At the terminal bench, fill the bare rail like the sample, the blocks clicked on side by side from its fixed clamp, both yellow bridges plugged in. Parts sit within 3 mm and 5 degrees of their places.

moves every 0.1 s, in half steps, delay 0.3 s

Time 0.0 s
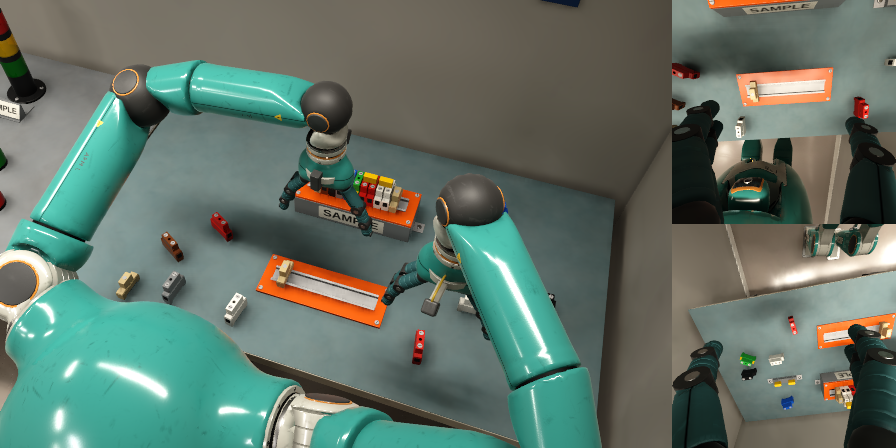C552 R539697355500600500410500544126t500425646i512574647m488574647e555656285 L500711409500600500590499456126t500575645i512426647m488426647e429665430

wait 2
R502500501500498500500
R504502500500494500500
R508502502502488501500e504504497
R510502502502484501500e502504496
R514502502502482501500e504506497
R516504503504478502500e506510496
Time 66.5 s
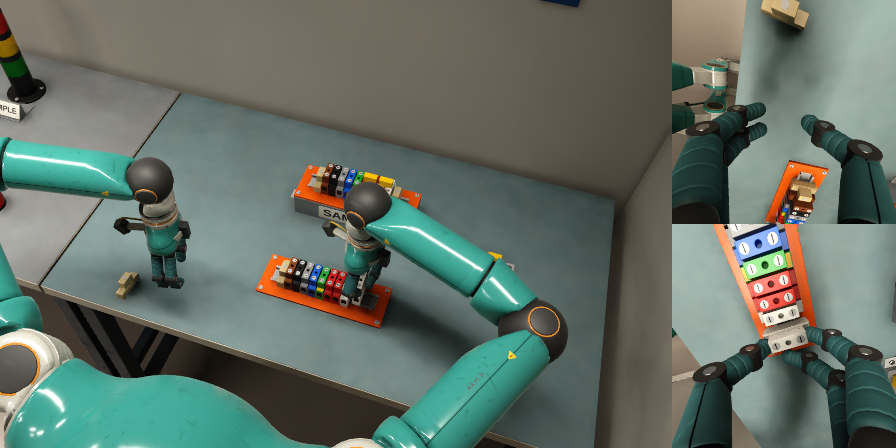C552 R517747398502600503554496584019t500480645i512528647m488505641e572700349 L426745405500600499512501599036t500527645i512473647m488475646e350675391

L455508501
L478506501
hold
hold
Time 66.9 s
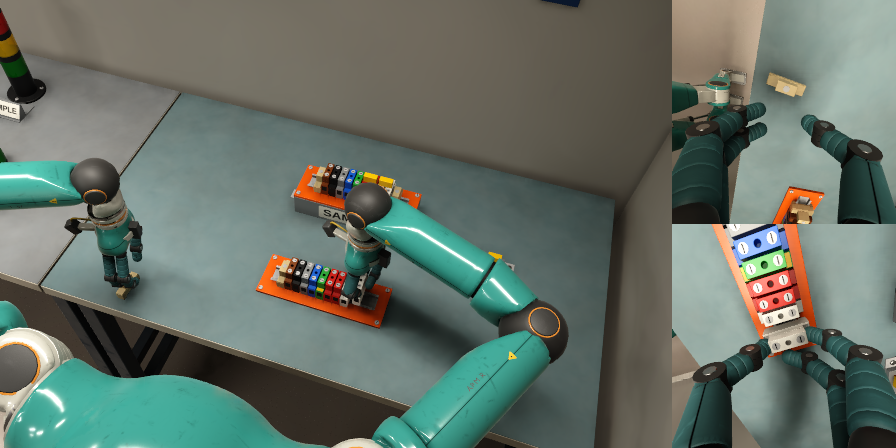C552 R517747398502600503554496584019t500480645i512528647m488505641e572700349 L409746406501600500512500599036t500527645i512473647m488475646e338679380

hold
hold
R496508500499502502500 L499524502500502500500
R490516502500504504500 L498546504t500496500i500506499m500503500
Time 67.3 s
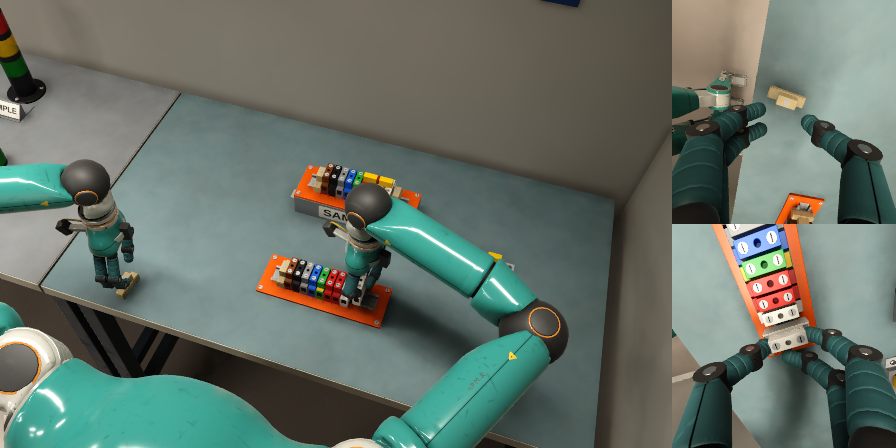C552 R517747398502600503555496584019t500480645i512528647m488505641e572700349 L407747406500600500512500599036t500527645i512473647m488475646e337679380

R490518502 L498548504t500489500i500512499m500511500
R493516501 L499534502t500494499i500505499m500503500
R496518500 L500518500t500498500i500502500m500501500
R500520500 Lt500499500m500504500
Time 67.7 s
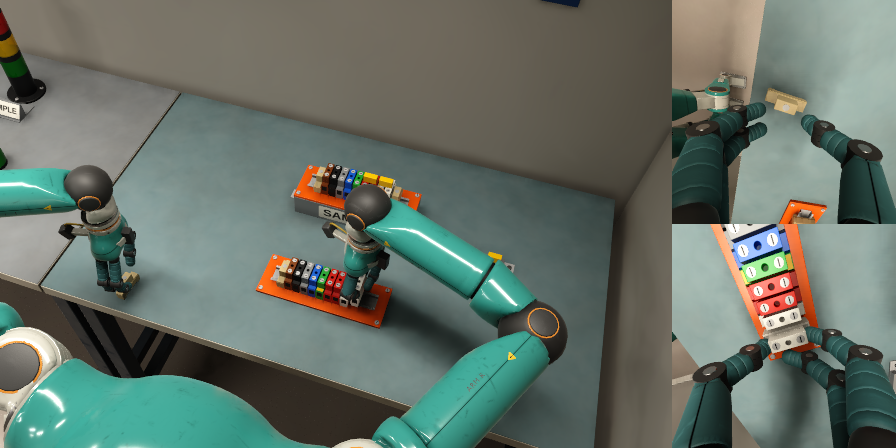C552 R516748398501600503556497583019t500480645i512528647m488505641e572701349 L407752406500600500513500599035t500526645i512474647m488475646e338680381

R501520498 Lt500501500m500504500
R501528498
R500534500t500521491i500475493 Lt500497500i500502500m500501500
R500538500 L501498503t500488496i500509497m500506498
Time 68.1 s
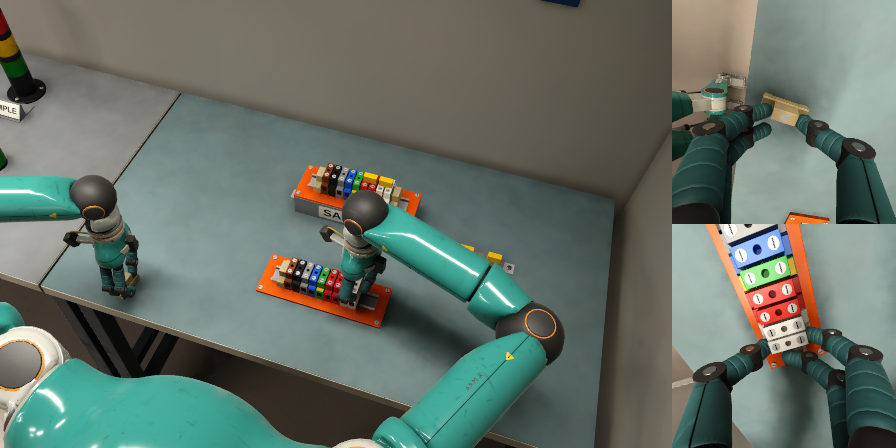C552 R515751399500600504556497583019t500480645i512528647m488505641e572703349 L407756406500600500513500599024t500521645i512480646m488480646e338681382

L501482503t500480492i500515495m500513495
R502534501 L502462505t500478490i500518493m500515494
R504518502 L502450505t500482491i500520492
R503502504 L502444505t500483493i500524491m500507498
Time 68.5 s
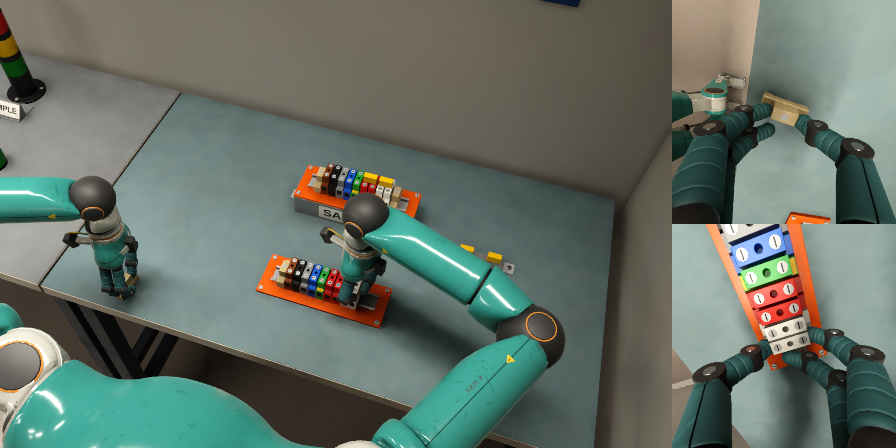C552 R515752398500600505556496583018t500482644i512530647m488505641e572704349 L407756406500600500513500599019t500518645i512480647m488484646e338681382

R501494503 L501450503i500526490
R501488503 L500462500
R501488503 L500480500
Lt500487494i500522492m500499500
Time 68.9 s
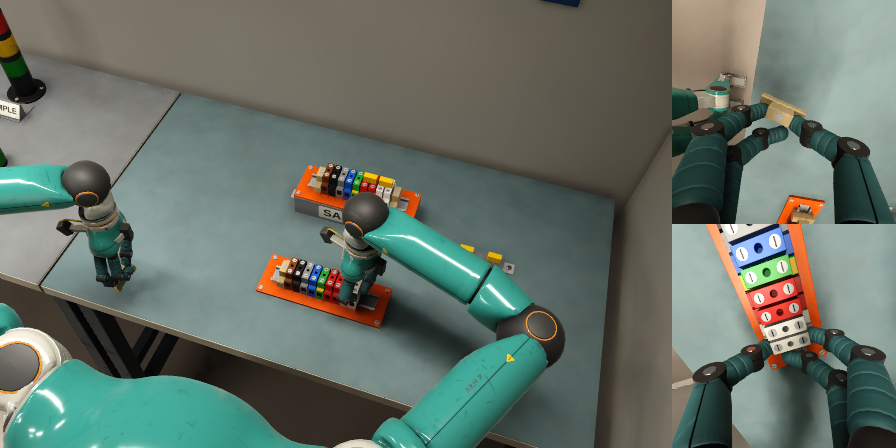C552 R515752398500600504556497583018t500482644i512529647m488505641e572703349 L407746406500600500513500599008t500513643i512478647m488498640e337680380

L500500500t500488495i500521493m500498501
Lt500489496i500520494m500497502
Rt500516493i500481495 L504500500t500490496i500522492m500497501
R501494503t500506498i500493499 L529498498t500491496m500497501
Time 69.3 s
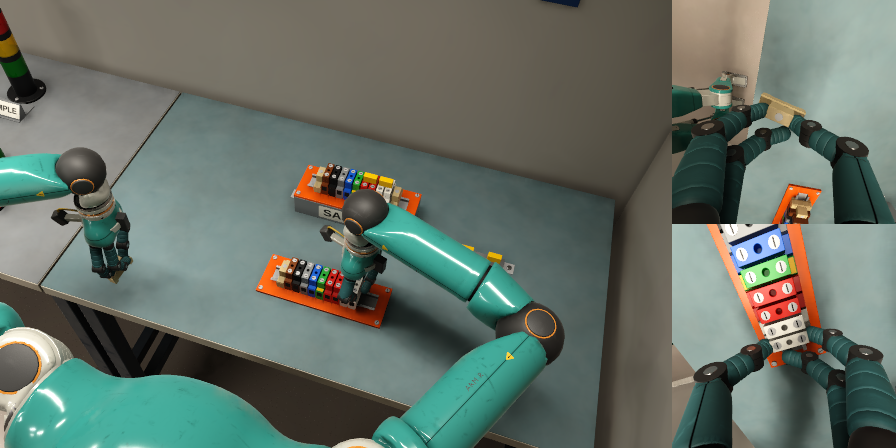C552 R515751399500600503556497583018t500481645i512529648m488505641e572703349 L407741407500600500513500599007t500513644i512477647m488500640e337679379

R502494505t500499500i500501500m500501500 L560494495t500492496i500518494m500497501e543478544
R504494506t500498500i500502500m500502500 L590490496t500492497i500517495e570468563
R506490507t500498499i500504499m500504500 L611488494500498500500i500519494m500498501e591468574
R511474505t500498499i500505500m500505501 L618490493t500490496i500520493m500499500e606472571
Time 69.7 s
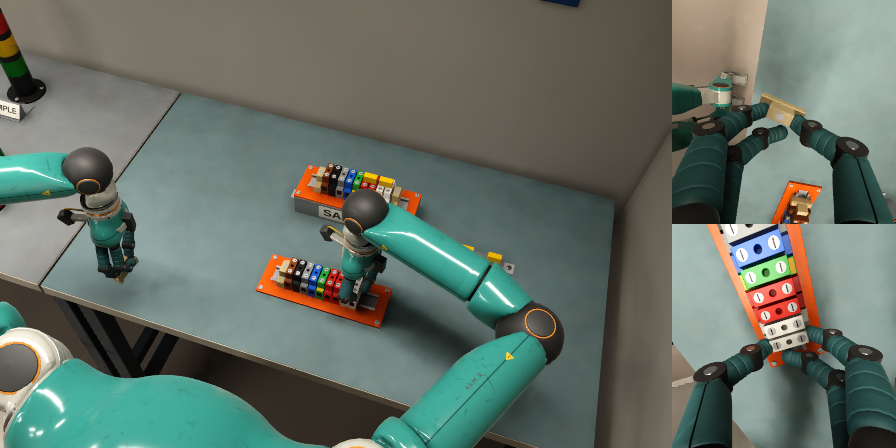C552 R515751399500600503556497583020t500480645i512529648m488505641e572703349 L412740406500600500513500599010t500514644i512478647m488496642e339678381

R523458508500504500500t500492499i500508499m500519503 L621488492500498500500t500489496m500501500e613470561
R552468516497528501500t500491499i500503499m500520504 L622486493500496500500m500501500e617476552
R577488525497556501500t500503500i500493498m500509504 L622486493499496497500i500519493e618480540
R579498526499574502500t500504500i500487499 L622488493499496497500t500490496i500517494m500499500e619484529
